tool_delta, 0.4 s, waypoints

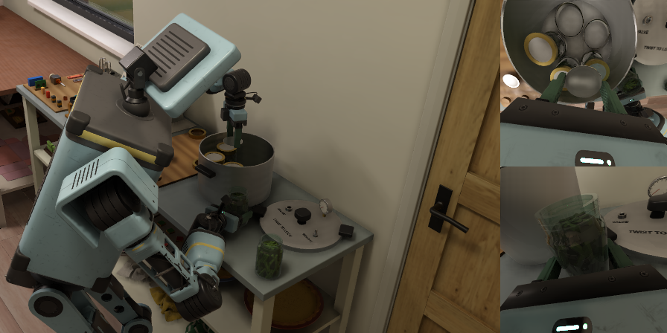R 38 1040 1535, 51 20 83, 85 1 -52, 75. L 7 860 1694, 1 100 1, 35 0 -94, 65. Base. Camera 1082, 4 49 87, 100 -7 0

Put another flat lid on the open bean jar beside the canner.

R501500500500500500495 L507644531499500460494 B500500500
